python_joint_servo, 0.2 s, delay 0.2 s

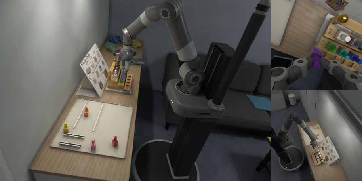R joints -2 28 -50 117 13 54 1, 419 -312 1003, 1 -4 -100, 20 -98 4, 9, tips 0 -18 175, 30 107 171, 0 15 177, -30 95 177. Torso joints 798. Base. Camera 558 920 1687, -16 -81 -57, -99 10 13
arm.servo_j([-0.037, 0.481, -0.875, 2.037, 0.230, 0.940, 0.010])
arm.gripper.move(0.009)
arm.move_thumb(0.000, -0.018, 0.175)
arm.move_index(0.030, 0.107, 0.171)
arm.move_middle(0.000, 0.015, 0.177)
arm.move_ring(-0.030, 0.095, 0.177)
torso.move(0.798)
base.move(0.000, 0.000, 0.000)

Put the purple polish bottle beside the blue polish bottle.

arm.servo_j([0.254, 0.599, -0.797, 1.806, 0.231, 1.062, -0.222])
arm.gripper.move(0.000)
arm.move_thumb(0.000, -0.006, 0.170)
arm.move_index(0.030, 0.108, 0.171)
arm.move_middle(0.000, -0.004, 0.168)
